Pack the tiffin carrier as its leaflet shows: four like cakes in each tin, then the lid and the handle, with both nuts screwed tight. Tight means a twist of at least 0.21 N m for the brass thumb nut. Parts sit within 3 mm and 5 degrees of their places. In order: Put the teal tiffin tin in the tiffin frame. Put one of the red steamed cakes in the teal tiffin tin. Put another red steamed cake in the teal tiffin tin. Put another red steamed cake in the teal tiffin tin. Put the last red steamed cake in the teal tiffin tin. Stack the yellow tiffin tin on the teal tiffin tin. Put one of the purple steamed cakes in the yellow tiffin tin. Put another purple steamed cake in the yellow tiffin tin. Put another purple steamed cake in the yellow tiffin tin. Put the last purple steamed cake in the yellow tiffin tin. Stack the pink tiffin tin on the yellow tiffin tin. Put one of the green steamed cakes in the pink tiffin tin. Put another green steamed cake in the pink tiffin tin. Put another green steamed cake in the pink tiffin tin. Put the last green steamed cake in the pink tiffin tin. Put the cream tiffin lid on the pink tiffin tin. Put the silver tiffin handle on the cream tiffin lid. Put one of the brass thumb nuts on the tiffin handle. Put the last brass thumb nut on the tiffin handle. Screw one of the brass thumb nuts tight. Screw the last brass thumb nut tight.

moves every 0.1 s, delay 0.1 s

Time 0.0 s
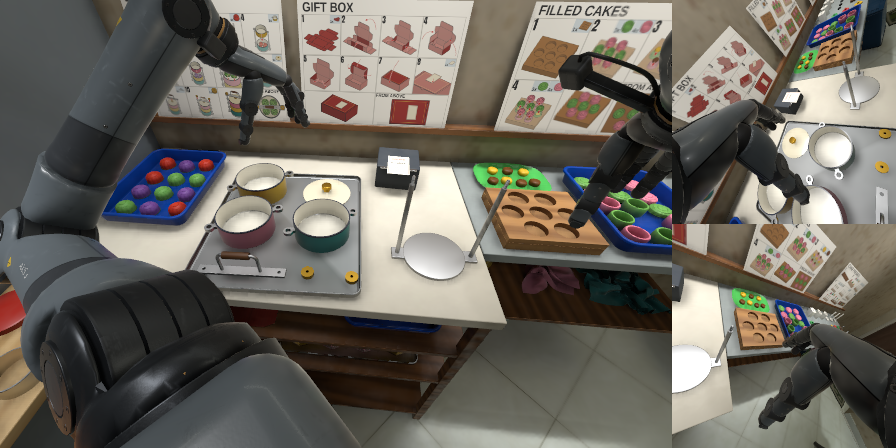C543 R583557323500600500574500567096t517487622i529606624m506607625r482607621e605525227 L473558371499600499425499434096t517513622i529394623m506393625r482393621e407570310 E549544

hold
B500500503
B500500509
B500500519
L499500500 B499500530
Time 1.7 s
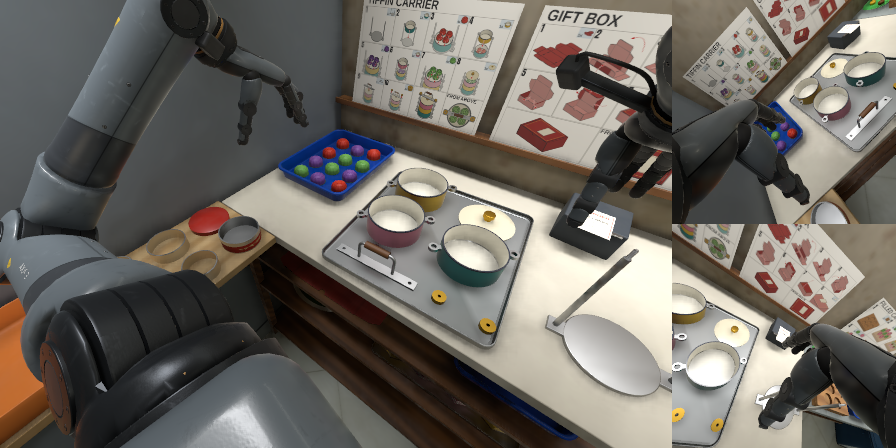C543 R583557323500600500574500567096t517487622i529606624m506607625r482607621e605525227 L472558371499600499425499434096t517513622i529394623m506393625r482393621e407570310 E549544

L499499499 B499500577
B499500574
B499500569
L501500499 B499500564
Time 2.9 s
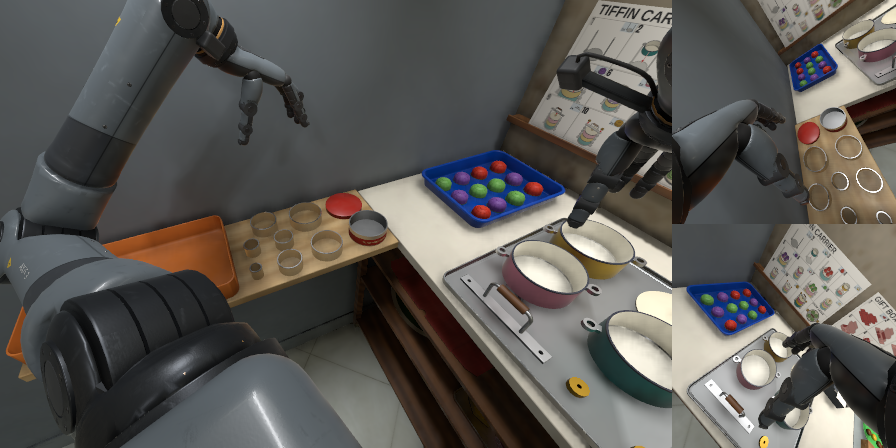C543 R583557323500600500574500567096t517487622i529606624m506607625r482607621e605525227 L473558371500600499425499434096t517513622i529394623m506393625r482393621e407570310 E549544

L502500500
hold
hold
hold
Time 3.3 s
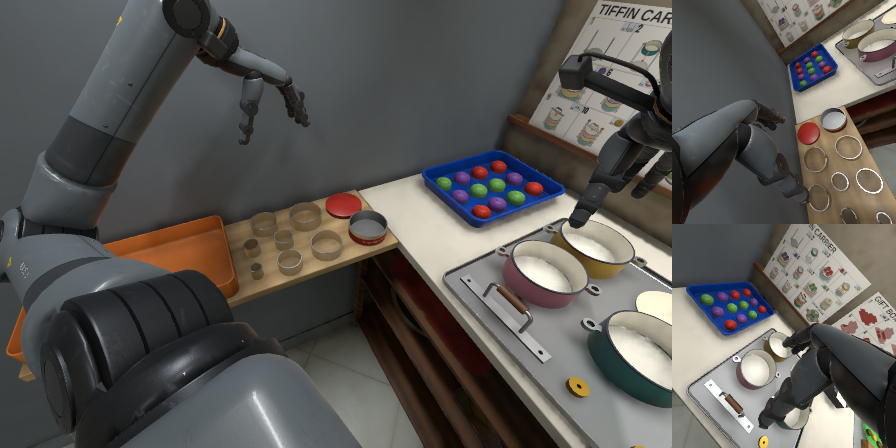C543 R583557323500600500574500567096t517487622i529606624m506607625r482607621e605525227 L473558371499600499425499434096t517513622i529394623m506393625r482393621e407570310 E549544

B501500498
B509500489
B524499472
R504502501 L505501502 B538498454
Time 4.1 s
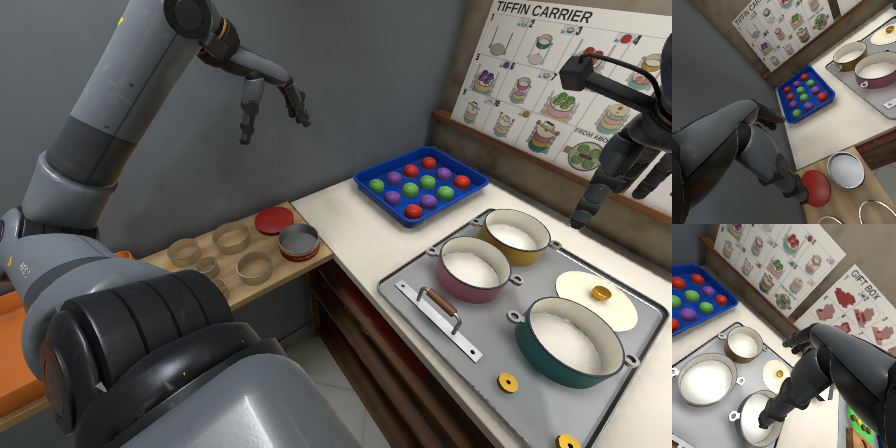C544 R584558322500600500574500567096t517487622i529606623m506607625r482607621e603525227 L473558371499600499425499434096t517513622i529394623m506393625r482393621e402570305 E549544

B536498459
L497499498 B522499477
R495498498
R492496498 L492499497
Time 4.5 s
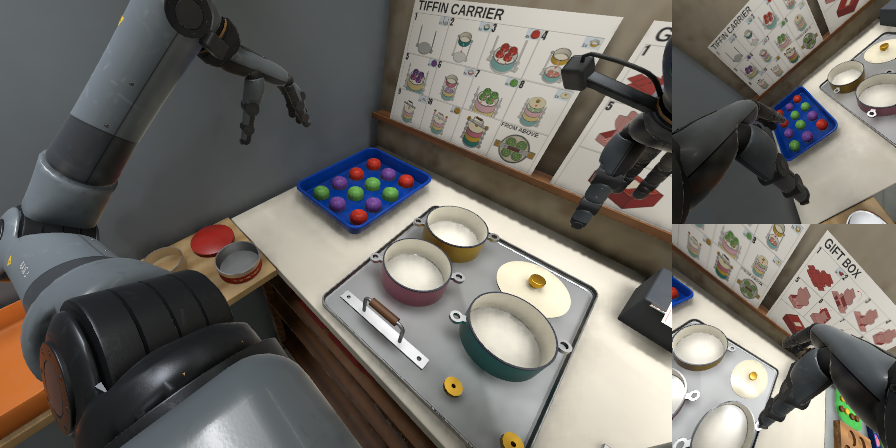C544 R583558322499600500574501567096t517487622i529606623m506607625r482607621e604525225 L473558370499600499425498434096t517513622i529394623m506393625r482393621e405569309 E549544

hold
hold
L504500501
hold
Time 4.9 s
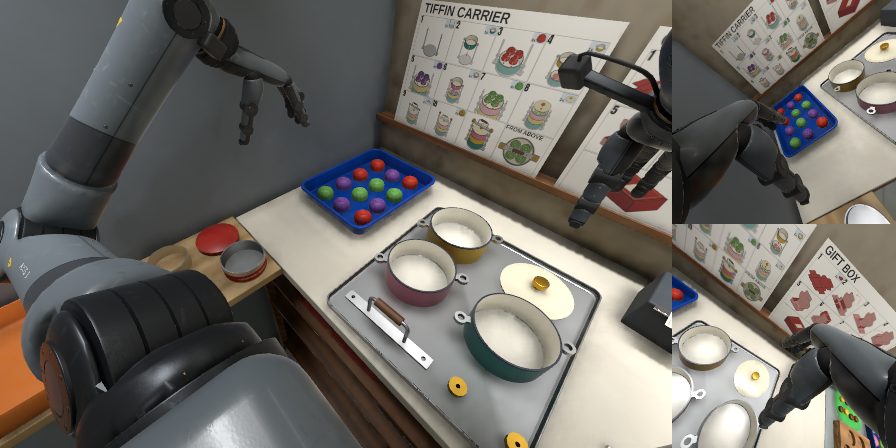C543 R583557323500600500574500567096t517487622i529606623m506607625r482607621e606525227 L473558371500600499425499434096t517513622i529394623m506393625r482393621e407570310 E549544

hold
hold
hold
hold
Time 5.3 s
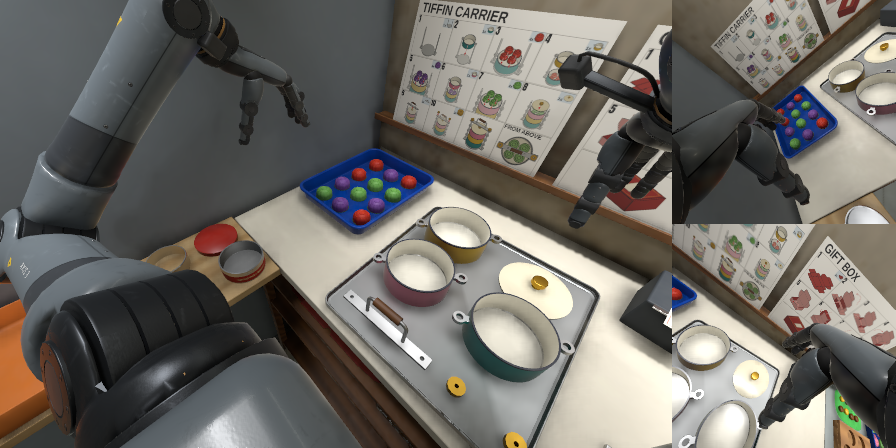C543 R583557323500600500574500567096t517487622i529606623m506607625r482607621e606525227 L473558371500600499425499434096t517513622i529394623m506393625r482393621e407570310 E549544

E495500
E476500
E445500
E411500
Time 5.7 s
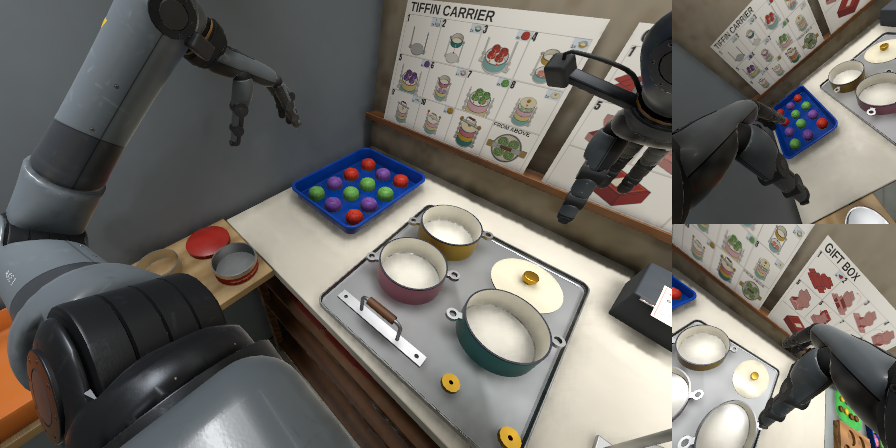C543 R578557327500600500571500571096t517487622i529606623m506607625r482607621e605525232 L465558369500600499428499430096t517513622i529394623m506393625r482393621e403570305 E546544

E383500
E367499
E366499
E378499
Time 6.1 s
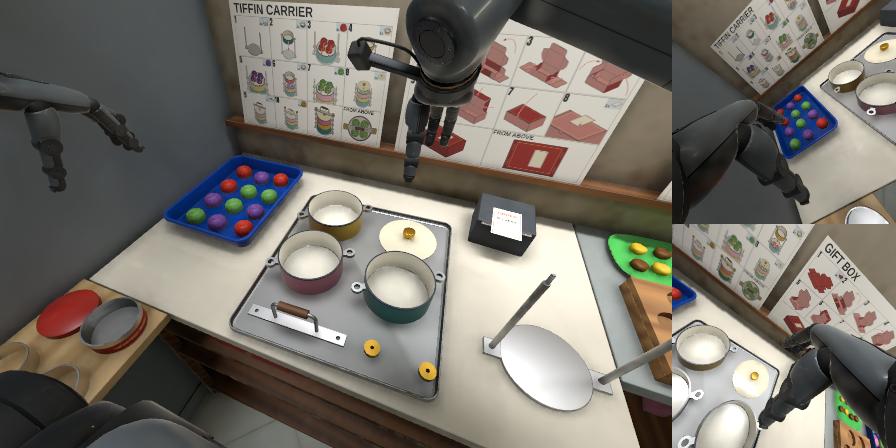C543 R522557351500600500528500596096t517487622i529606623m506607625r482607621e591525281 L403558335500600499470499405096t517513622i529394623m506393625r482393621e378570249 E517544

E403500
E438500
hold
hold
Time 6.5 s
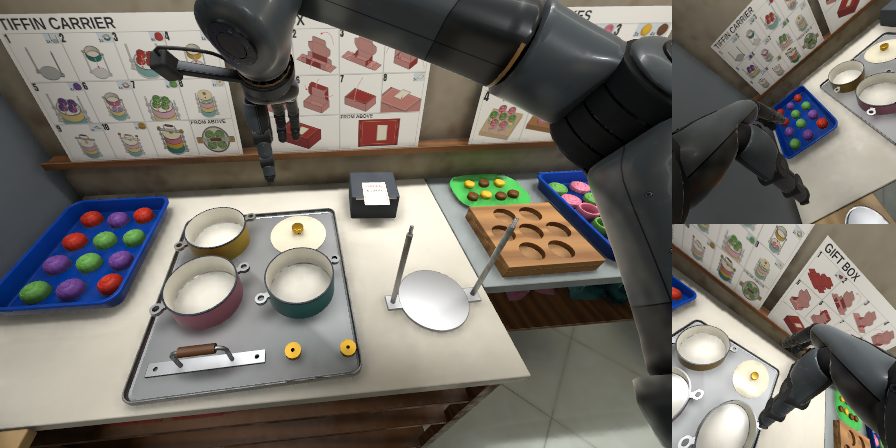C543 R472557350500600500489500599096t517487622i529606623m506607625r482607621e563525312 L369558288500600499510499400096t517513622i529394623m506393625r482393621e380570199 E494543

hold
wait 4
Lm500504500
Lm500524498r501516502
Lm500550481r504543493
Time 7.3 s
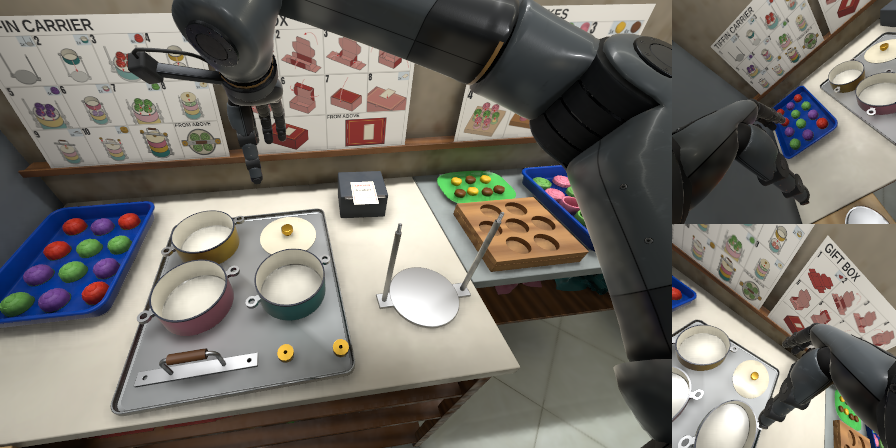C543 R469557349500600500486500599096t517487622i529606623m506607625r482607621e561525313 L367558285500600499512499401096t517513622i529394623m506394625r482393621e381570196 E493543

Li500501500m500554458r505561466
Lm500533458r503546449
Lm500512475
Lr500504482
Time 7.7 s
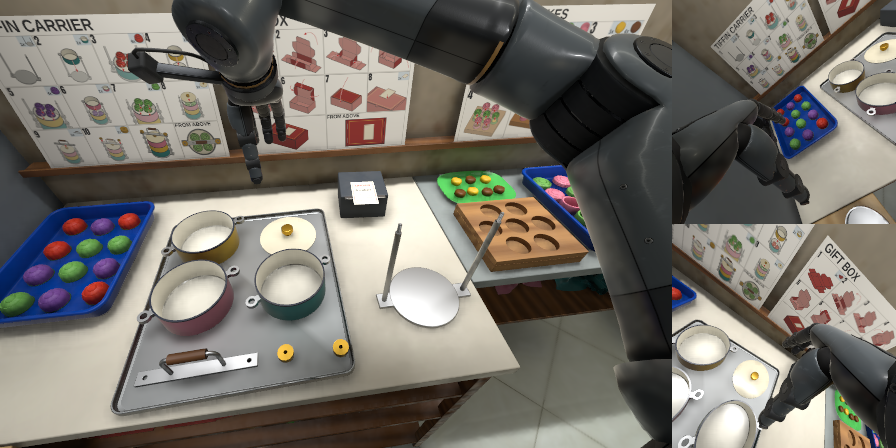C543 R469557349500600500486500599096t517487622i529606623m506607625r482607621e561525313 L367558285500600499512499401072t517513622i529395624m506454586r487457589e381570196 E493543

Lm500501495r500501493
Lr500500495
hold
Rr501485501
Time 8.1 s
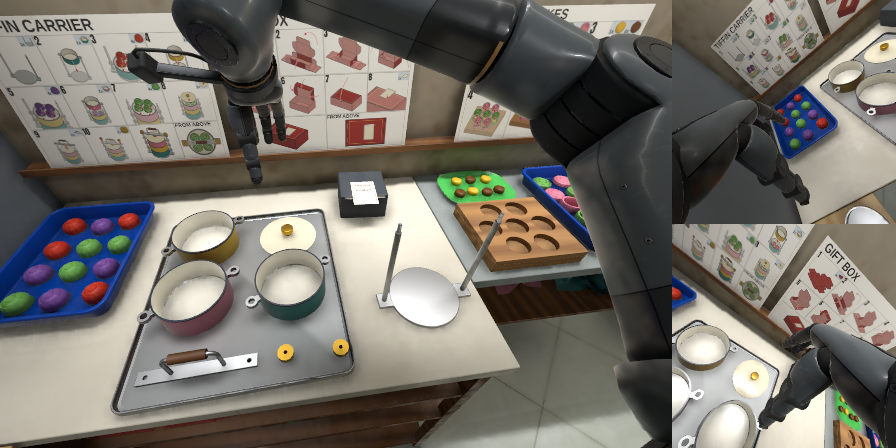C543 R469557349500600500486500599096t517487622i529606623m506607625r482607621e561525313 L367558285500600499512499401071t517513622i529395624m506456576r487460568e381570196 E493543

Rr504457493
Rr505439466
Rr503453449
hold
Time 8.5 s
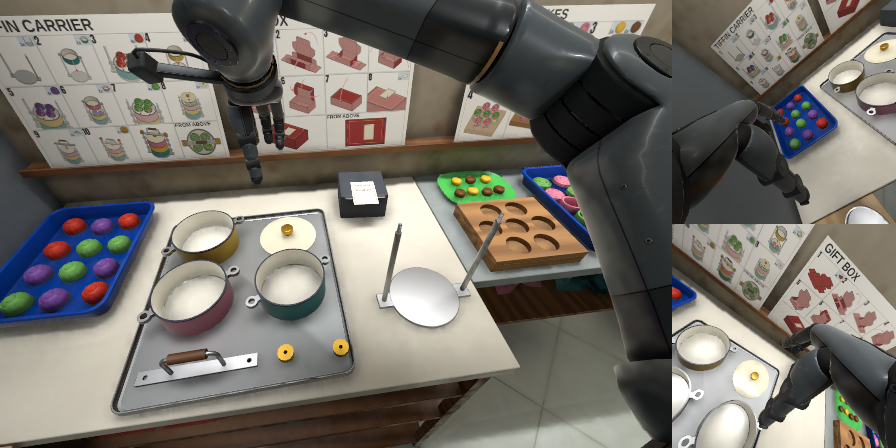C543 R469557349500600500486500599096t517487622i529606623m506607625r486560611e561525313 L367558285500600499512499401071t517513622i529395623m506456575r487460567e381570196 E493543

hold
Rr500499494
R501501499t500501501i500499501m500498500r500501495 L499500501t500498500i499504501
R505510489500506500500t500507502i499493501m500493500 L490503513500503502500t500493502i499512502
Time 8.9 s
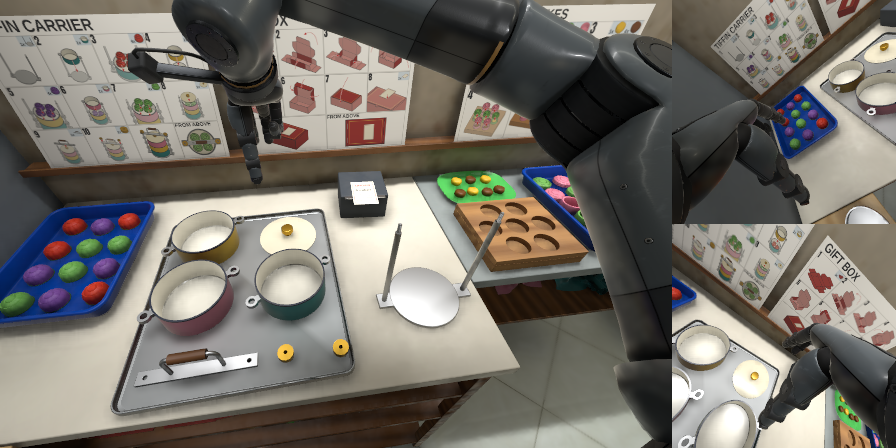C543 R469557349500600500486500599096t517487622i529606623m506607625r487539570e561525313 L367558285500600499512499401071t517513622i529395623m506456575r487460567e381570196 E493543

R509522477500513500500t500511502i499492501m500488500 L479507529501506504500t500488502i498516501
R510533473500514500500i499493500m500489500 L473510539501507505500t500487501i499513500
R510541476500512500500t500505500i499495500m500495500 L470513542501508506500i499511500
R508546481499509500500t500503500i500496500m500497500 L472515542502509506500i500505500
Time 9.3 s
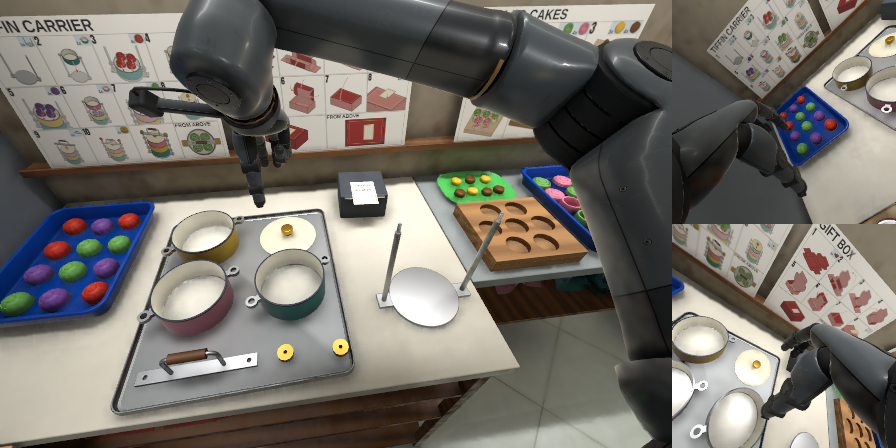C543 R472566341500600501501499600083t517497624i528597625m506596625r487540566e562527314 L360561295496600500505500400052t517502625i527411625m506456575r487460567e378565201 E493543

R507549484499508500500t500501500 L474518542503509506500t500495499i500505500e494479517
R506549486500507499500t500509501i500495501m500494500r500500498 L477521542503508506500t500490500i500504500
R506549486500506499500t500499500i500499500m500499500r500500501 L480525542502508506500t500494501i500507500m500500499
R505550488499506500500t500499499m500501500r500500501 L485529541502507505500t500501500i500501500
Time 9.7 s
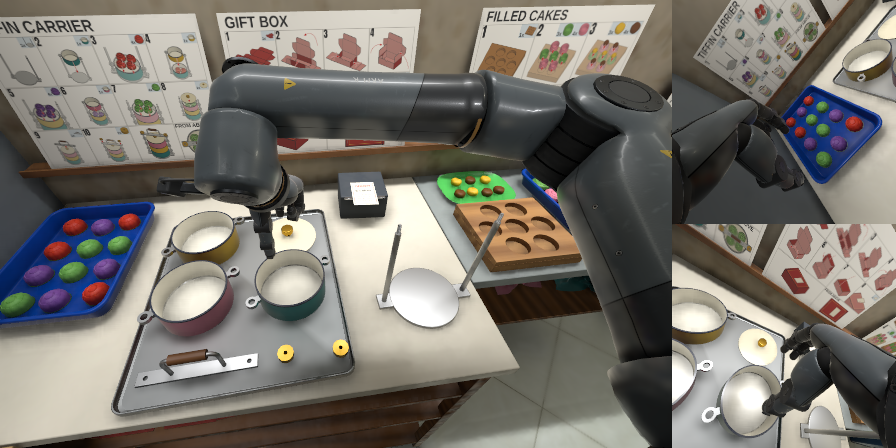C543 R476587334500600500514500599074t517501624i528592625m506592625r487540566e562534316 L348569313488599503492502400040t517493624i527418625m506456575r487460567e374555210 E493543

R504549490500505500500 L489532540503506504500t500499500i500500499
R503533493500503500500i500501500 L493531536503505504500t500500499i500499500
R501512497 L494527529503504504500t500498499m500500501e500489521
L495526524503504503500t500496500e497516520
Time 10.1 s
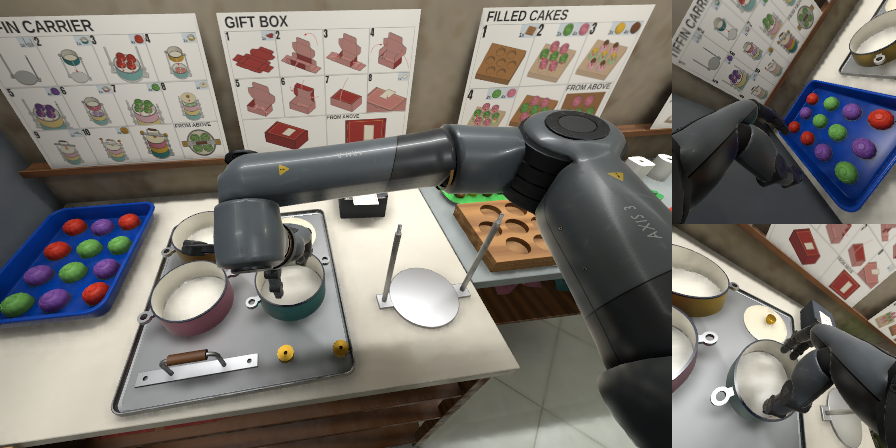C543 R477606329500600500521500598076t517500623i528593625m506593625r487540567e560542317 L342582330482598506482502402036t517491624i527421625m506456574r487460567e374544220 E493543

L496531529503505503500t500489500i499511499m500500499r500499499e496540525
L498537536503506503500t500498500i500499500m500501500r500499500
L499540539503506503500i500497500m500500501
L499541538502506504500m500500501
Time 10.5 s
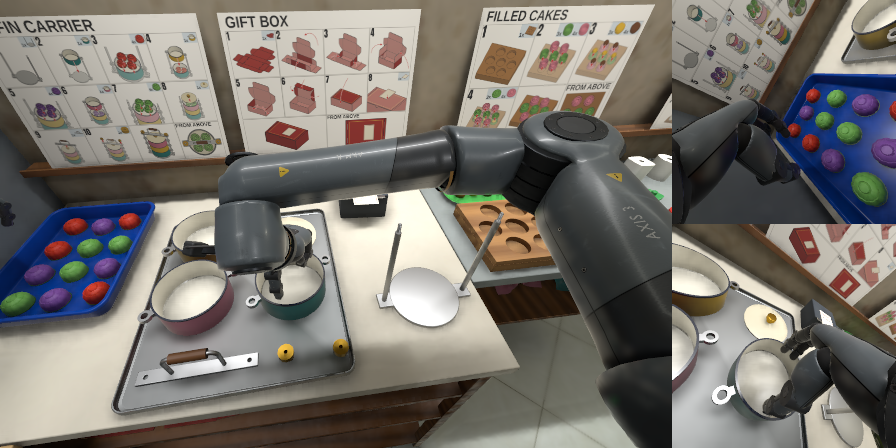C543 R477606330500600500521500598076t517500623i528593625m506593625r487540567e560542317 L340595343479597510475505403026t517484624i526426625m506456574r487459566e373556232 E493543

L500540532502505504500
L501541526502504504500
L500528515
L500511506501501501500
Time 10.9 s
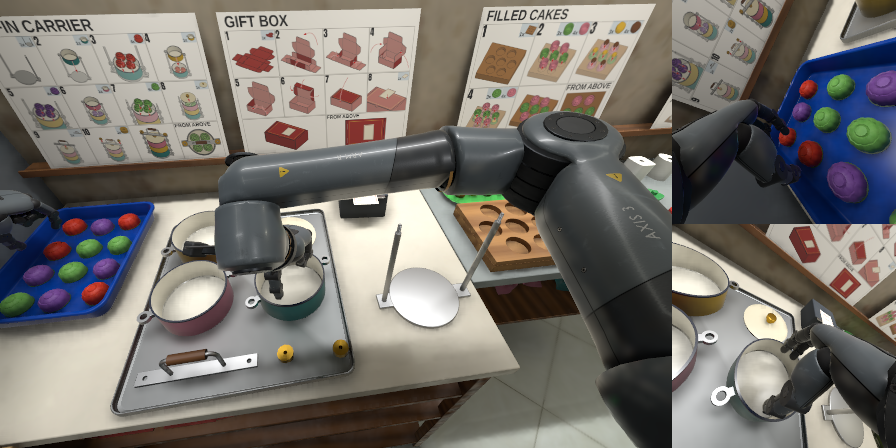C543 R477606329500600500521500598076t517500623i528593625m506593625r487540567e560542317 L339612356475596514468505406033t517487623i527421625m506456575r487459567e376569247 E493543

hold
hold
hold
hold
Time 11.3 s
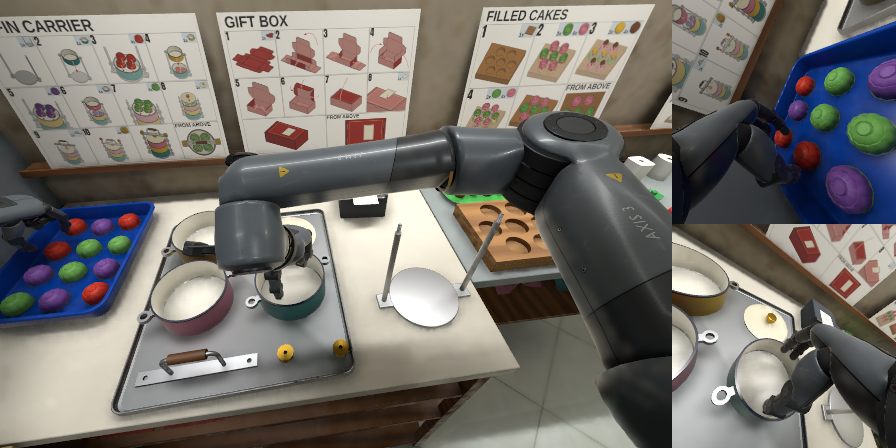C543 R477606330500600500521500598076t517500623i528593625m506593625r487540567e560542317 L339615358474595515467506406033t517487623i527421625m506456575r487459567e377570248 E493543

hold
L499500499
hold
hold
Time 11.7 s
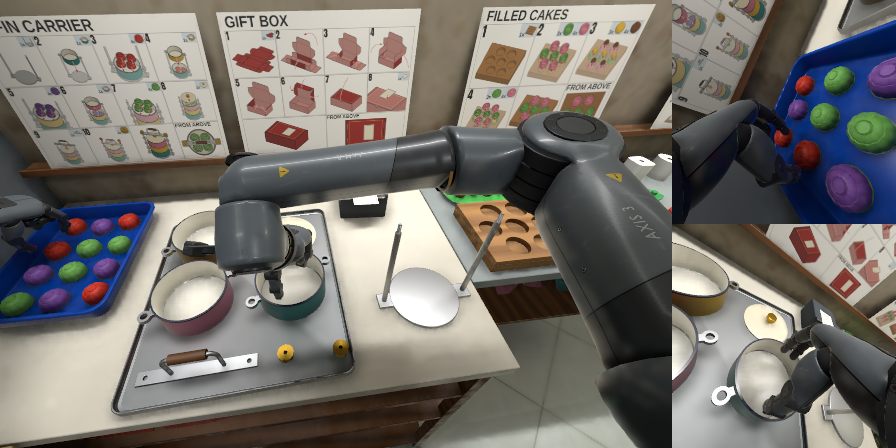C543 R477606330500600500521500598076t517500623i528593625m506593625r487540567e560542317 L339615358474595515467506406033t517487623i527421625m506456575r487459567e377570248 E493543

hold
R500512500
R500524500
R500528500
R500524500
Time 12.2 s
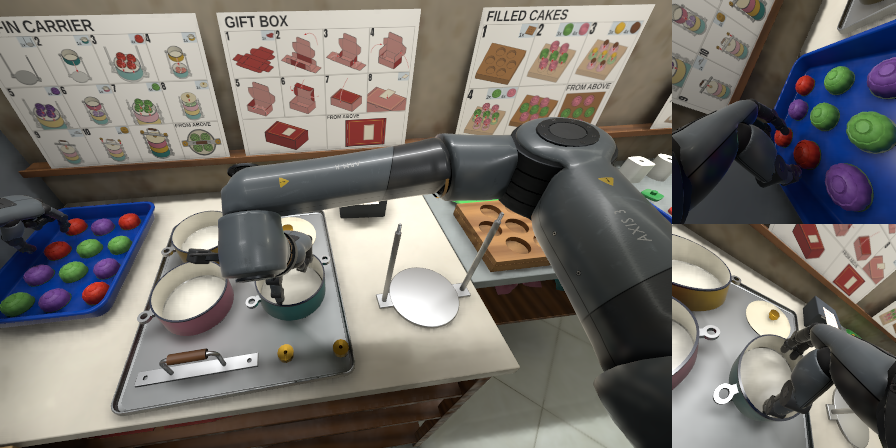C543 R477612330500600500521500598076t517500623i528593625m506593625r487540567e559545318 L339615358474595515467506406033t517487623i527421625m506456575r487459567e377570248 E493543

R500515499e498511501
hold
hold
hold
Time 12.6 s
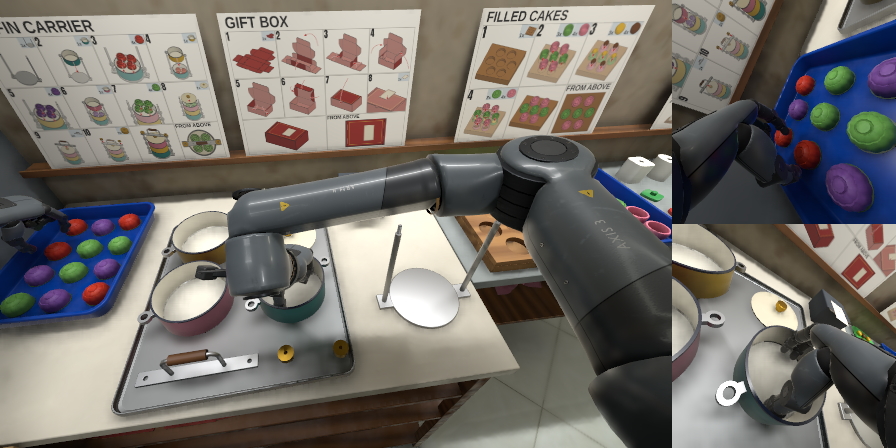C543 R477619330500600500521500598076t517501623i528593625m506593625r487540567e558549318 L339616358474595515467506406033t517487623i527421625m506456575r487459567e377571248 E493543

Rt500498501i500502500m500503500
Rt500491500i501507500m500508500
Rt500485498i501509500m500516500
Rt500485495i501507499m500517499
Rt500483494i501506498m500517497
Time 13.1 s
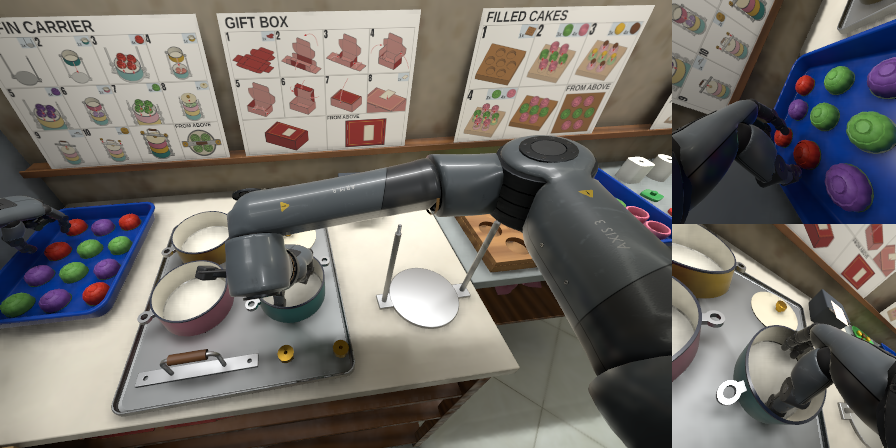C543 R477619329500600500521500598085t517497624i529601625m506597626r487540567e558549318 L339616358474595515467506406033t517487623i527421625m506456575r487459567e377571248 E493543

Rt501481493m500516496
Rm500518495
Rt502478493m500520495
Rm500521494
Rt503477493m500522493
Rt503477492m500523492
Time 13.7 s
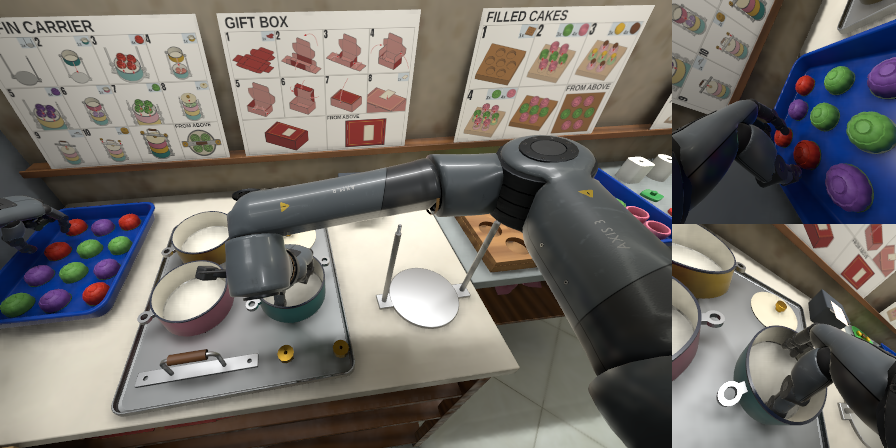C543 R477619330500600500521500598087t516497624i529602625m506600627r487540567e558549318 L339616358474595515467506406033t517487623i527421625m506456575r487459567e377571248 E493543

Rt503477491m500524491
Rt503475490m500524490
Rm500525490
Rt504474490m500527489
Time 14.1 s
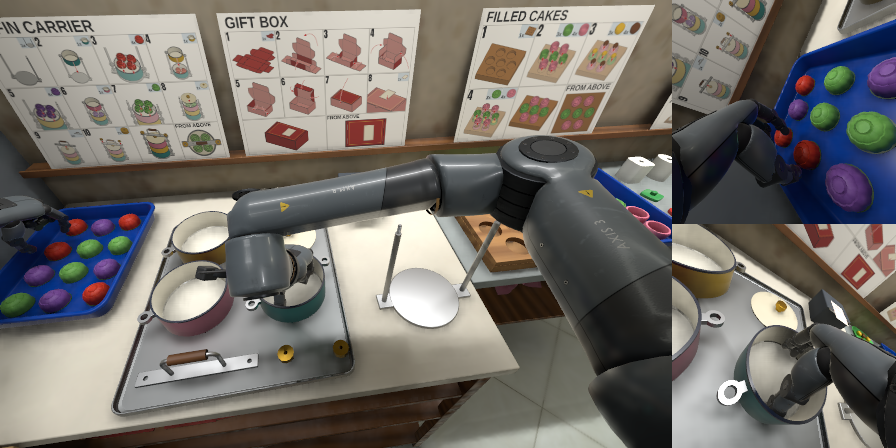C543 R477619329500600500521500598088t517497624i529602625m506601627r487540567e558549318 L339616358474595515467506406033t517487623i527421625m506456575r487459567e377571248 E493543

Rt504472490m500527489
Rt503471489m500527489
Rt503467487m500526489
Rt503465486
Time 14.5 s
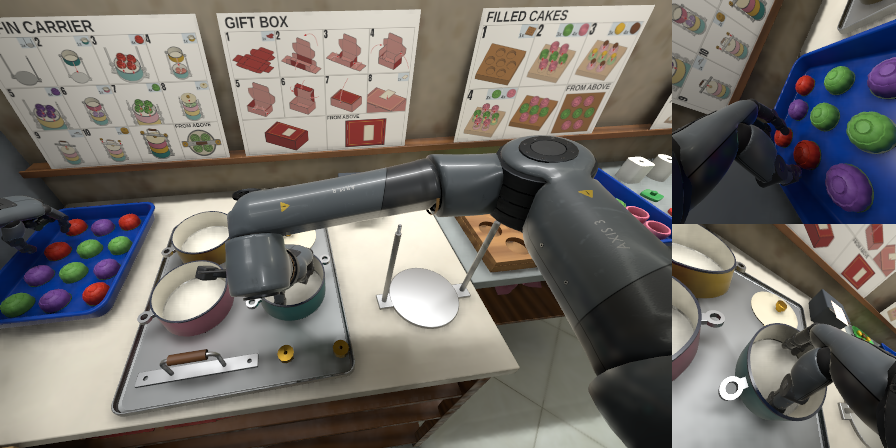C543 R477619329500600500521500598086t518501625i529602625m506605625r487540567e558549318 L339616358474595515467506406033t517487623i527421625m506456575r487459567e377571248 E493543

Rt503463485m500526489
Rt503462484
Rm500527489
Rt503462484m500528488
Rt503461483
Rm500528488
Rt503460482m500529487
Rt503460482
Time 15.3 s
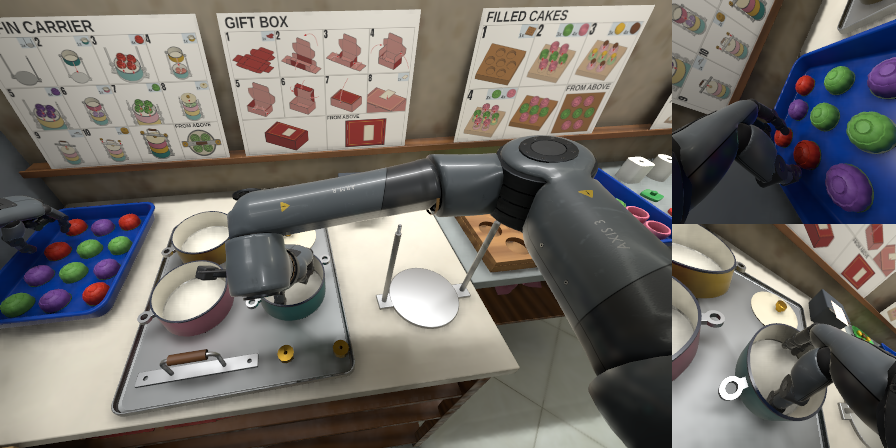C543 R477619330500600500521500598087t518500625i529602625m506604625r487540567e558549318 L339616358474595515467506406033t517487623i527421625m506456575r487459567e377571248 E493543

Rt503459481m500530487
Rt503458481
Rt503458480
Rt503457479m500531486
Rt503456478
Rt503455477
hold
hold
Rt504456477
hold
Rm500532486
Rt504456477
hold
Rt504456477
hold
hold
hold
Rt504456477
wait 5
R500496500t505456477
